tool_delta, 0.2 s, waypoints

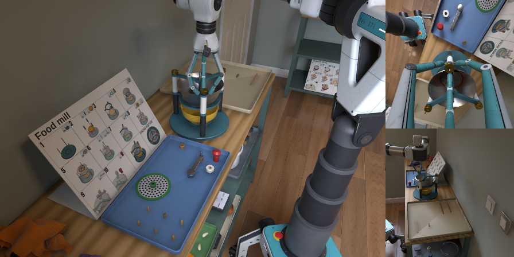R 42 498 871, 0 100 0, -87 0 49, 34, tips 0 -23 200, 21 12 200, -20 12 200. Base. Camera 717, 0 61 79, 100 -1 0

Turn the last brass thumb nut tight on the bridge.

R500500500500500417498t500501500i498499500m501499500 B500500500
